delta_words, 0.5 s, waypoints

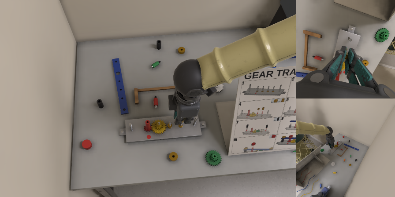R 94 746 324, 1 100 0, 9 0 -100, 8. Camera 829, -2 89 46, 100 2 0

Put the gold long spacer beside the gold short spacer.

R down 12 tipaway 0 close 8
